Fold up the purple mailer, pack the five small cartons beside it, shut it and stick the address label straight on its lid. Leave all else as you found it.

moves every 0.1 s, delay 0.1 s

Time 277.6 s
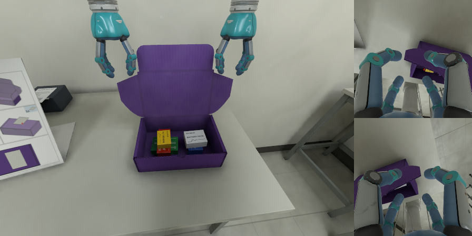C543 R538540348500599489547490412051t500467623i532500623m500532623r468500623e582466301 L459540343501599489543510590052t500533623i533500623m500467623r467500623e413476293 E497542

hold
R500500499 L500500498
R501508498 L500508497
R500517495e499506500 L499517495
R500521494 L499521493
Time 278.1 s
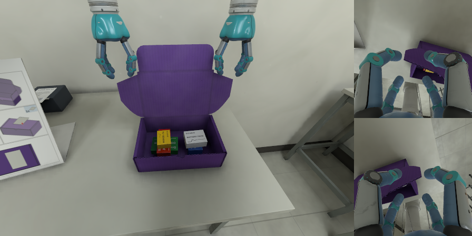C543 R537541348500599489547490413051t500467623i532500623m500532623r468500623e582467301 L459541343501599489543510590052t500533623i533500623m500467623r467500623e413477293 E497542

R500519494501500500500t500504500i496500500m500496500r504500500 L499520492t500495499i497500500m500503500r503500500
R500512488t500503499i496500499m500496499r504500499 L501513490501500500500t500495499i496500500m500504500r504500500e495504498
R499504483t500509498i488500497m500488497r512500497 L502506488t500496500i496500500m500504500
R499500488t500502500i498500500m500498500r502500500 L502500491t500499500i498500500m500502500
R500499494t500506499i491500498m500491498r508500498 Lt500494498i491500497m500509497r509500497
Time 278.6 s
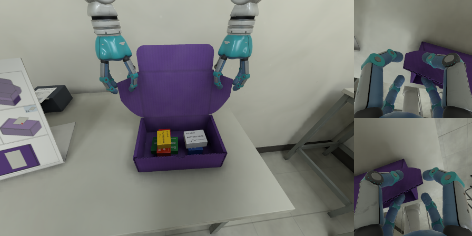C543 R537550343500599489547491412042t500472622i528500622m500527622r472500622e584470300 L459550338501599490543509590044t500528623i529500623m500470623r470500623e410481292 E497542

Rt500498501i502500501m500503501r497500501 Lt500498500i498500500m500502500r502500500
Rt500499501i503500501m500499501r501500501 Lt500495499i492500498m500508498r507500498
Rt500498501m500499502r501500502 Lt500492497i487500495m500512496r512500496
Lt500487494i480500491m500518492r518500492
Rm500496500r504500500 Li483500492
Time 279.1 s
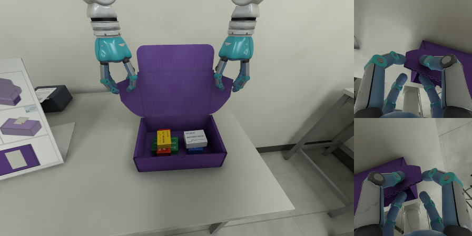C543 R537550342500599489547490412038t500473623i528500623m500524623r475500623e585469300 L459551337501599490543509590029t500522621i523500621m500479621r479500620e410481292 E497542

Rm500495500r505500500 Lt500491497i485500493m500511495r511500495
Rm500495500r505500500 Lt500497500i493500498m500503500r503500500
Rm500495500r505500500 Lt500500502i497500501m500499503r499500503
Rm500494500r505500500 Li498500500
Rm500494500r505500500 Li497500499
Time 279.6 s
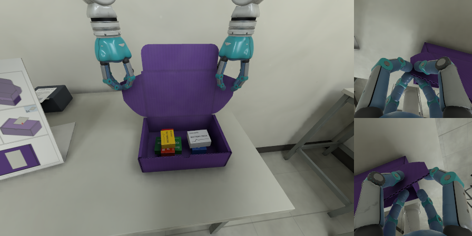C543 R537550342500599489547490412033t500472623i530500623m500518623r482500623e585469300 L459551337501599490543509590006t500512618i511500618m500492616r491500616e410481292 E497542

Rm500494500r505500500 Lt500498499i495500497m500502499r502500499
Rm500494500r505500500 Lt500497498i493500496m500504497r504500497
Rm500494500r505500500 Lt500496498i491500495m500506496r506500496
Rm500494500r506500500
Rm500494500r506500500 Lt500494498i489500495m500507497r508500497
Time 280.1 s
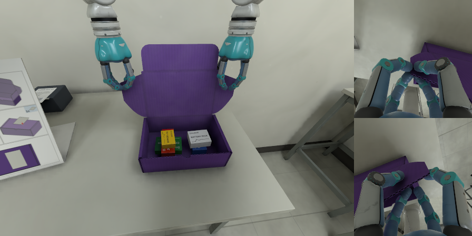C543 R537550342500599489547490412025t500472623i530500623m500510624r488500624e585469300 L459551337501599490543509590004t500511618i510500618m500493616r491500617e410481292 E497542

Rm500494500r506500500
Rt500502500i498500500m500497499r504500499 Lt500494498r509500496
Rt500508498i489500497m500489493r511500494 Lt500494497i489500494m500506497
Rt500514495i481500493m500481486r519500487 Lr509500495
R499499498500501500500t500517493i477500490m500477482r523500483 L500498499500499500500t500496498i492500496m500503499r506500497
